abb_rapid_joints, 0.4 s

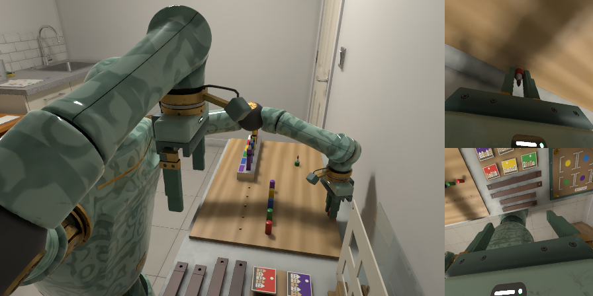R joints 157 40 -88 106 -95 140 -158, 378 -165 341, 0 0 -100, 0 -100 0, 110. L joints 118 21 -113 54 138 -96 74, 692 216 35, 1 0 -100, -27 96 0, 18. Torso joints 161. Base. Camera 512 -542 590, -18 88 -43, 98 20 -1
T_ROB_R: MoveAbsJ [157.3,39.5,-87.6,106.4,-95.5,140.1,-157.6], vmax, fine, tool0;
T_ROB_R: g_MoveTo 110.0;
T_ROB_L: MoveAbsJ [118.4,21.5,-113.2,54.2,138.3,-96.0,74.1], vmax, fine, tool0;
T_ROB_L: g_MoveTo 18.3;
Set_torso [161.4];
Set_base [0.0,0.0,0.0];

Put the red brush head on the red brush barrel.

T_ROB_R: MoveAbsJ [157.2,39.6,-87.6,106.5,-95.5,140.0,-157.6], vmax, fine, tool0;
T_ROB_L: MoveAbsJ [127.5,33.1,-114.6,67.7,141.5,-101.0,77.2], vmax, fine, tool0;
T_ROB_L: g_MoveTo 12.8;
Set_base [0.2,-0.2,0.0];
